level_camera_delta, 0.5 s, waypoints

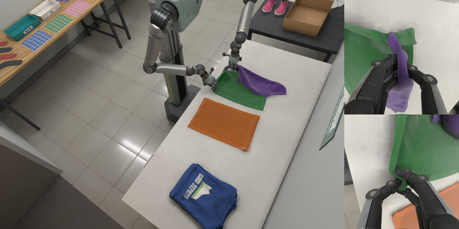R 135 1424 1127, 45 89 -1, 76 -39 -52, 1, tips 0 -9 143, 23 -5 144, 0 9 149, -23 -7 141. L 301 1362 1256, 4 100 8, 54 -9 84, 2, tips 0 11 145, 23 -4 147, 0 -9 148, -23 7 143. Base. Camera 2266, -12 84 53, 99 14 0

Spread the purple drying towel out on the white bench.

R498501498500499500499t500518489i500493496m500481492r500499500 L505490526506501497498t500477486i500515492m500518492r500505497 B500500500
